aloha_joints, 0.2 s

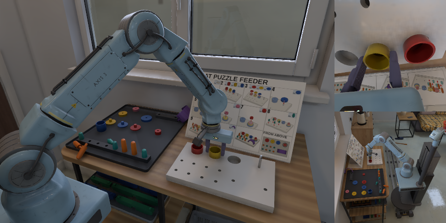R joints 30 47 -9 96 0 43 -56, 505 -321 47, 1 0 -100, 1 100 0, 45. Torso joints 494. Base. Camera -156 -474 532, 81 39 -44, 42 -91 -3
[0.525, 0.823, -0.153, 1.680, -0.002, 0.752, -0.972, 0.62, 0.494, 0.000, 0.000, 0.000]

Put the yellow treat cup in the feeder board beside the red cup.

[0.527, 0.829, -0.151, 1.681, 0.001, 0.744, -0.971, 0.48, 0.494, 0.000, 0.000, 0.000]
